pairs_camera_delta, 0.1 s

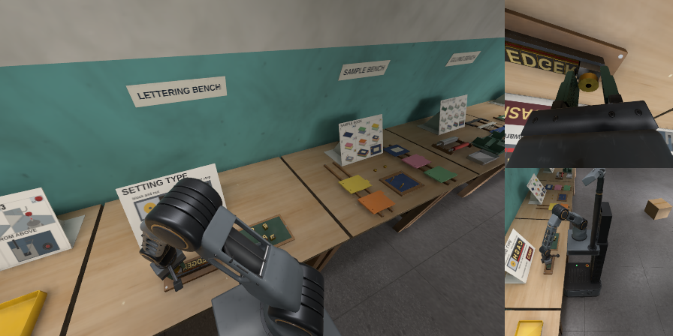R -296 388 648, 0 75 66, -63 51 -58, 37. Base. Camera 792, 0 -75 -66

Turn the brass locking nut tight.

position x=+1 y=+0 z=+0 rotation rx=+0.0 ry=+0.1 rz=+0.0 grip=-22 | base forward=+0 left=+0 turn_left=+0.0
